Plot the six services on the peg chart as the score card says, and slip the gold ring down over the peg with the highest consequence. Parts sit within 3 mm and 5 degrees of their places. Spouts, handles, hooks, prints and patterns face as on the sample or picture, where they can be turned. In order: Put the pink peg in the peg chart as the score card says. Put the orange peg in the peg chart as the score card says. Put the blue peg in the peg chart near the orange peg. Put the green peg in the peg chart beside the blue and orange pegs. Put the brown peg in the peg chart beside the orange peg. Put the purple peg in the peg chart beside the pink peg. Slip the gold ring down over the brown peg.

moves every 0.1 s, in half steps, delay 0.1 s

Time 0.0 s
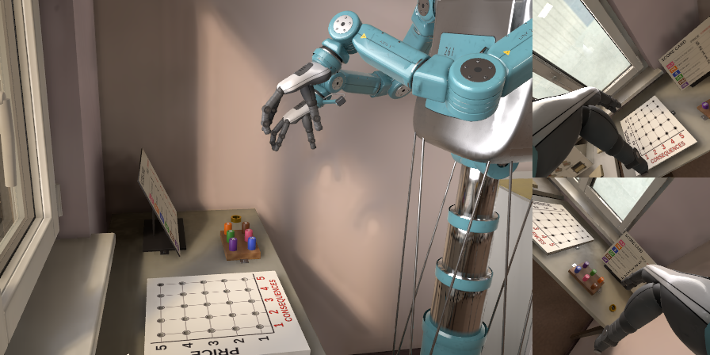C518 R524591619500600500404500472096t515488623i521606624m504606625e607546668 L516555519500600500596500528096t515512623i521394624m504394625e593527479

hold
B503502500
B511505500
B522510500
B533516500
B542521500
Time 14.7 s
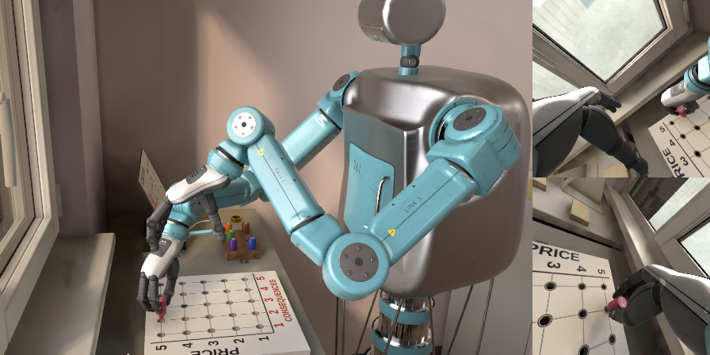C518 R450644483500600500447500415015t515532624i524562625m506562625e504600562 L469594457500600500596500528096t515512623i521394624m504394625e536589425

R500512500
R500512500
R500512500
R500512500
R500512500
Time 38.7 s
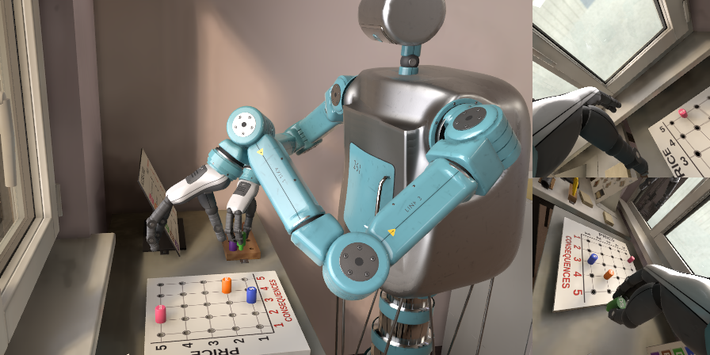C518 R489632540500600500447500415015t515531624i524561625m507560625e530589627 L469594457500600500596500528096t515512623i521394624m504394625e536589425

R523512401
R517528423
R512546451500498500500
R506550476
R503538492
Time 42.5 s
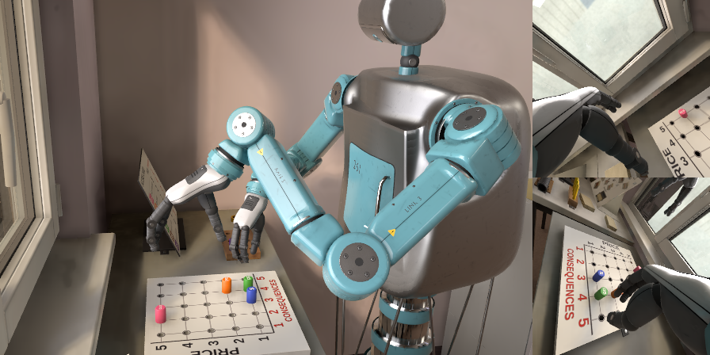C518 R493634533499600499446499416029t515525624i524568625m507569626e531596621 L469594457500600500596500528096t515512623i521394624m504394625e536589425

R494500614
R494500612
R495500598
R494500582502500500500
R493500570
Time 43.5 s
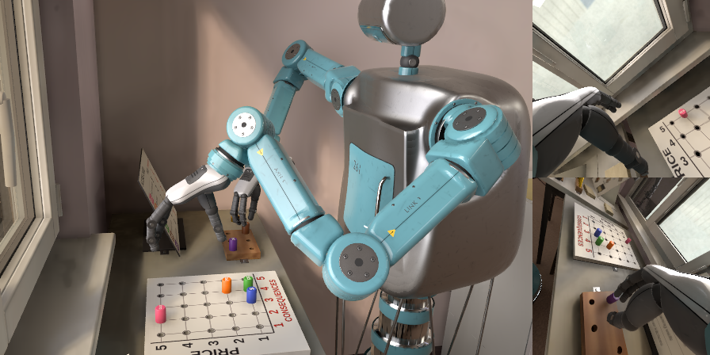C518 R491634585500600500446499416029t515525624i524568625m507569626e529528639 L469594457500600500596500528096t515512623i521394624m504394625e536589425

R497526592
R497542564
R500552530
R501550508
R500540500
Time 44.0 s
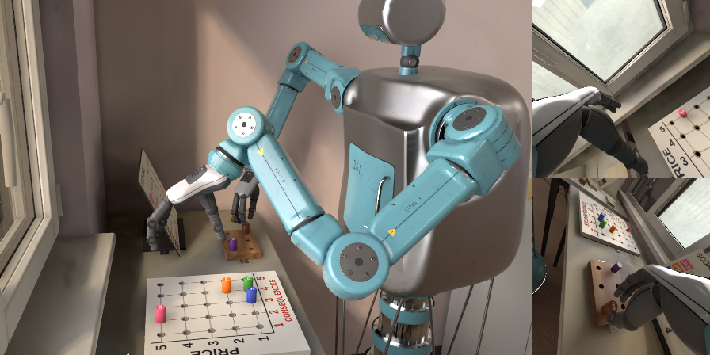C518 R490644600500600500446500416029t515525624i524568625m507569626e530535641 L469594457500600500596500528096t515512623i521394624m504394625e536589425

R500526498
hold
R498502500
hold
hold
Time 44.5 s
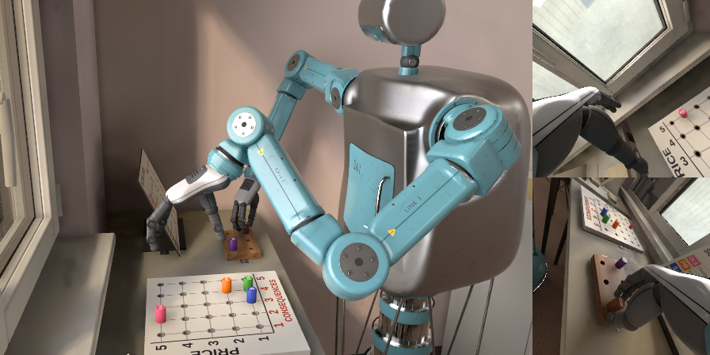C518 R490648600500600500446500416029t515525624i524568625m507569626e530538641 L469594457500600500596500528096t515512623i521394624m504394625e536589425

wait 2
Re488492495
hold
R502502500e481492491
Re477488488
R500500500
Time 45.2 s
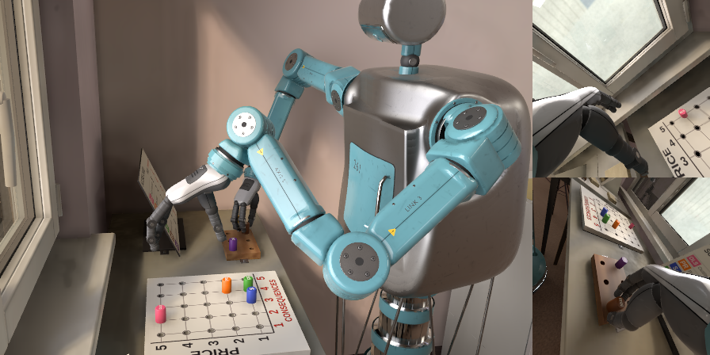C518 R490648599500600500446500416029t515525624i524568625m507569626e526536639 L469594457500600500596500528096t515512623i521394624m504394625e536590425

Rt501502500i500497500m500497500e479490488
R500502498t501505500i500495500m500494500
R500504498i500495500
Rt500504500i500495500m500494500
R500502500t500504500i500495500m500495500
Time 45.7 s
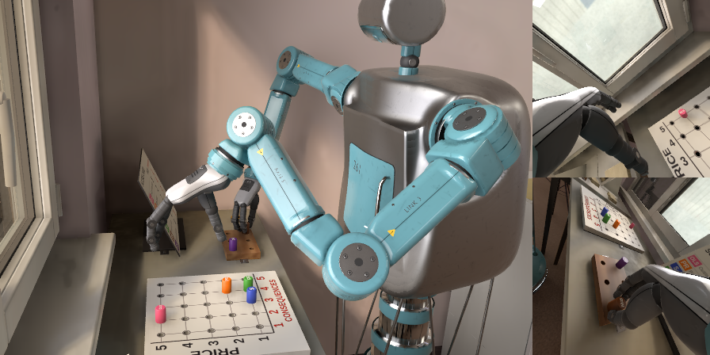C518 R490648599500600500446500416021t515528624i524564626m507564626e523535638 L469594457500600500596500528096t515512623i521394624m504394625e536589425

Rt500499500i500498500m500499500
R500500500t500504499i500498499m500498499
R500488502t501509497i499497498m499497497
R500474500t501513496i499496498m499495497
R500452494t501511497
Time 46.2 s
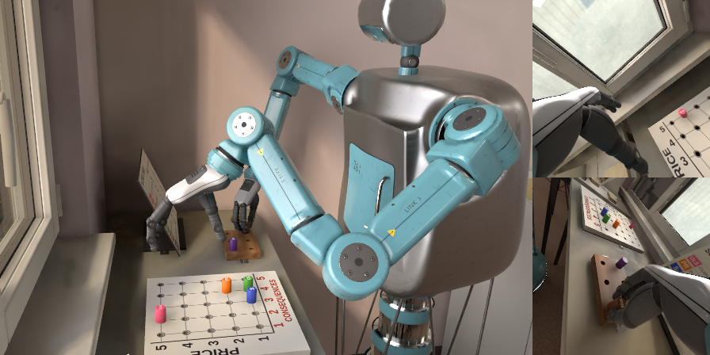C518 R490647599500600500446500416016t516530624i524561625m506561625e523532638 L469594457500600500596500528096t515512623i521394624m504394625e536589425

R499434486i499494499
R495434462
R491448431
R487472407
R485490395500498498500t500508498i500495498m500496499
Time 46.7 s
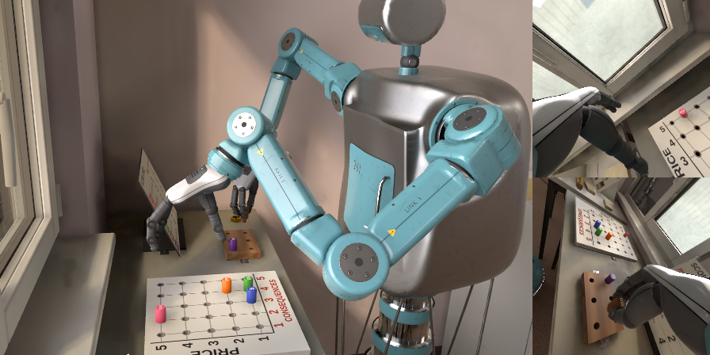C518 R489632589500600500446500416015t516531624i523561626m506561625e526525637 L469594457500600500596500528096t515512623i521394624m504394625e536589425

R484500389t500506498i500496498m500497499
R484500389t500507498m500496499
R484500391e526696502
R484500393i499497499m500497499
R484500387500498502500
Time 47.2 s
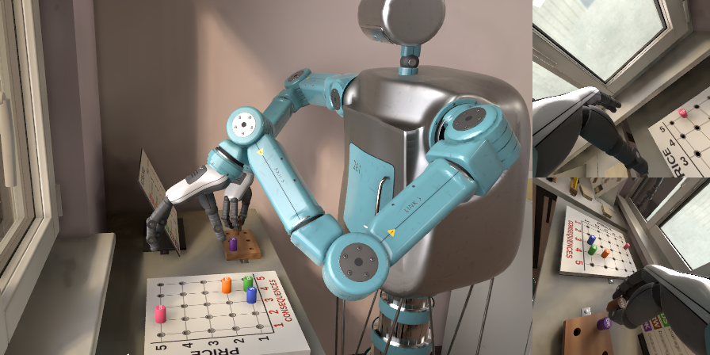C518 R484632559501600500447501415016t515530624i524561625m506561625e530568638 L469594457500600500596500528096t515512623i521394624m504394625e536589425

R484502387
R486506389
R487512397
R491530423
R495550452498498500500t500509498i499496499m500496499
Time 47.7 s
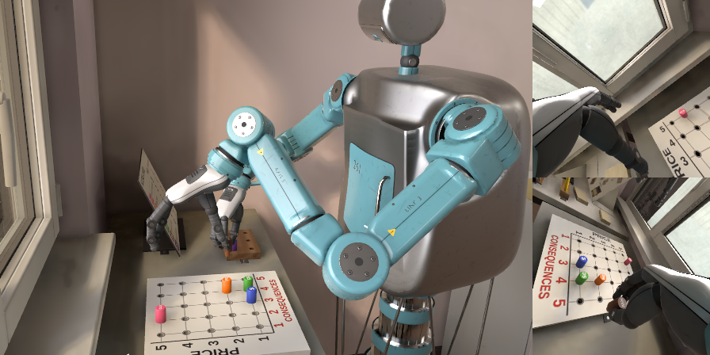C518 R480634531500600500447501415016t515531624i524561625m506561625e522596615 L469594457500600500596500528096t515512623i521394624m504394625e536589425

R498550478t501510497i499495499m500495498
R500538494t501511497
R500520500
R500508500i499494498
hold
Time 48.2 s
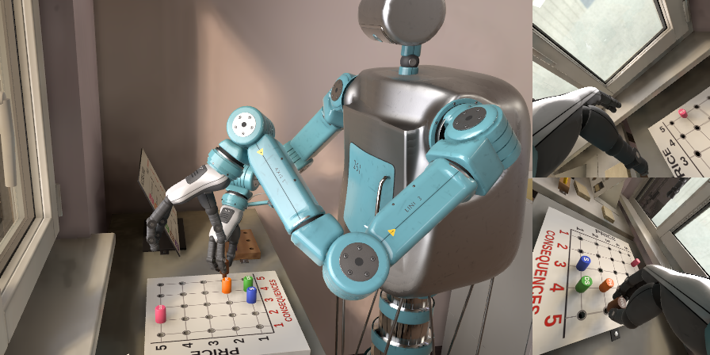C518 R480643526500600500448500415015t515531624i524561625m506561625e523600612 L469594457500600500596500528096t515512623i521394624m504394625e536589425

hold
hold
R500502502
R500504502500502500500
R500508502500504500500
R500510502500504500500
